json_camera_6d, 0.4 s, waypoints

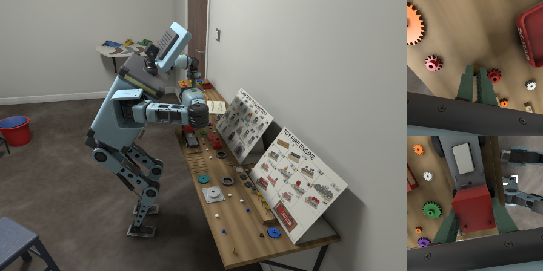R -95 -59 1636, -3 86 51, -96 11 -25, 49. L -86 -426 2350, -3 85 52, 91 24 -34, 8. Base. Camera 871, 4 -86 -51
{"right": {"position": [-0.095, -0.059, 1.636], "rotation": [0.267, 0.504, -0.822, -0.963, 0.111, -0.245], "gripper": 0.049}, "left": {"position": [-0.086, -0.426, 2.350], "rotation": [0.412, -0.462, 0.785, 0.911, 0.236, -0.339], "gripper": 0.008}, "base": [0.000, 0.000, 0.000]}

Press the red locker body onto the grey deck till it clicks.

{"right": {"position": [-0.095, -0.059, 1.636], "rotation": [0.272, 0.510, -0.816, -0.962, 0.113, -0.250], "gripper": 0.064}, "left": {"position": [-0.087, -0.423, 2.352], "rotation": [0.421, -0.453, 0.785, 0.906, 0.244, -0.345], "gripper": 0.000}, "base": [0.000, 0.000, 0.000]}
